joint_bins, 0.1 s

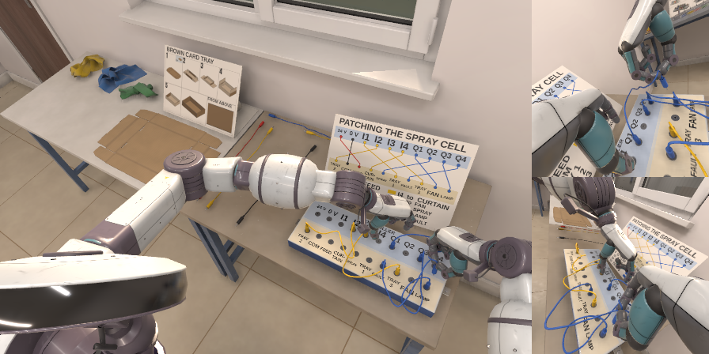R joints 57 57 -22 101 87 -76 -18, 675 -350 149, -17 14 -98, 71 70 -2, 0, tips 24 45 134, 28 65 136, 9 56 78. L joints 98 17 -83 92 52 -55 36, 738 -210 109, 0 -8 -100, -71 70 -6, 49, tips 21 -10 153, 21 -105 155, 9 -55 92. Torso joints 422. Base. Camera 165 -299 1084, 46 43 -78, 54 -83 -14

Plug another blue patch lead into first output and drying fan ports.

127 128 128 131 127 128 130 0 128 128 128 128 128 128 128 128 128 129 132 129 131 135 127 126 106 128 128 128 128 128 128 128 128 128 129 128 128 128
